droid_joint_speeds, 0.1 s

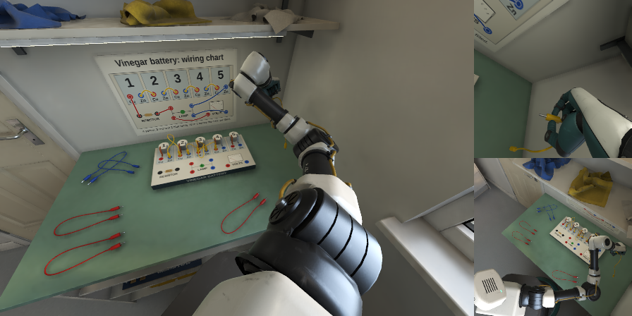R joints 24 68 95 16 -109 38, 350 -675 1153, -35 -29 -89, 48 -87 10, 2, tips 18 34 106, 18 57 108, 6 45 62, -10 43 56, -22 42 51. Torso joints 380. Base. Head -50 45. Camera 52 -69 1483, 44 -54 -72, -77 -64 1

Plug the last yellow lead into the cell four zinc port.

[-0.35, 0.38, 0.02, 1.11, 0.15, -0.14, 1.00, 0.009, 0.020, -0.009, 0.009, -0.028, -0.016, 0.000, 0.000, 0.000, 0.000, 0.000, 0.000, 0.000, 0.000, 0.000, 0.000, 0.000, 0.000, 0.00, 0.00, 0.00]
